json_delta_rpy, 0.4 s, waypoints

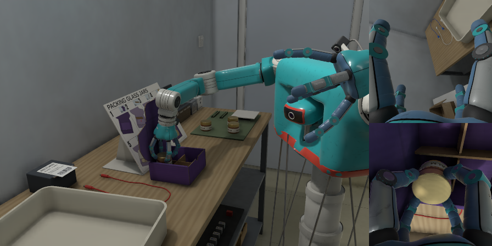R 541 -183 86, 12 -7 -99, -21 97 -9, 48, tips 0 -30 123, 32 0 123, 0 32 123, -29 0 123. L 367 432 447, 89 -27 -37, -39 -86 -32, 126, tips 0 73 123, 73 0 123, 0 -73 123, -73 0 123. Base. Camera 629 925 584, -14 -94 -32, -99 16 -3

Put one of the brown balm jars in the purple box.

{"right": {"position": {"x": -7.5, "y": -1.8, "z": -31.5}, "rotation": {"roll": 0.1, "pitch": -0.1, "yaw": 0.0}, "grip": 0.27, "thumb": {"thumb_x": 0.0, "thumb_y": 10.8, "thumb_z": -3.5}, "index": {"index_x": -19.0, "index_y": 2.0, "index_z": -6.0}, "middle": {"middle_x": 3.0, "middle_y": -18.0, "middle_z": -6.0}, "ring": {"ring_x": 16.0, "ring_y": 2.0, "ring_z": -6.0}}, "left": {"position": {"x": 0.1, "y": 0.0, "z": 0.0}}}
